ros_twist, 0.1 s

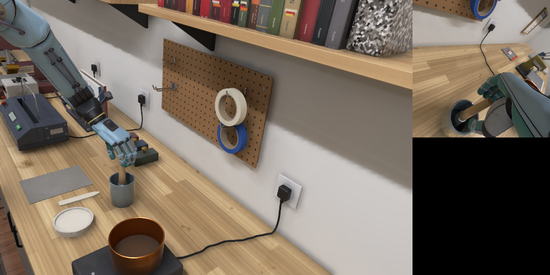R 163 606 170, 3 8 -100, 86 50 6, 50, tips 15 14 124, 22 79 125, 4 79 125, -13 79 122, -28 81 110. Camera 973 231 712, -66 60 -46, 63 77 9

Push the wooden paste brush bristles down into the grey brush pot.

twist: {linear: {x: -0.008, y: 0.002, z: 0.070}, angular: {x: 0.00, y: 0.00, z: 0.00}}
gripper: {position: 0.051}
thumb: {thumb_x: 0.000, thumb_y: 0.000, thumb_z: 0.000}
index: {index_x: 0.000, index_y: 0.000, index_z: 0.000}
middle: {middle_x: 0.000, middle_y: 0.000, middle_z: 0.000}
ring: {ring_x: 0.000, ring_y: 0.000, ring_z: 0.000}
little: {little_x: 0.000, little_y: 0.000, little_z: 0.000}
